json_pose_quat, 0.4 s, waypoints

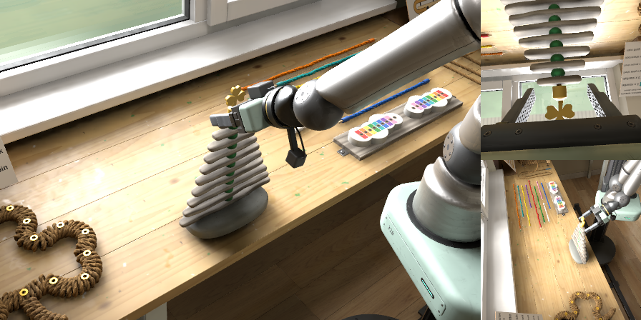R 418 -204 1038, 34 -76 -55, 91 41 0, 80. Base. Camera 662 573 1617, -24 -72 -65, -96 26 7
{"arm": {"position": [0.418, -0.204, 1.038], "rotation": [0.397, 0.478, 0.740, -0.257], "gripper": 0.080}, "base": [0.000, 0.000, 0.000]}

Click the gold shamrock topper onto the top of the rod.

{"arm": {"position": [0.419, -0.205, 1.041], "rotation": [0.355, 0.533, 0.723, -0.260]}}
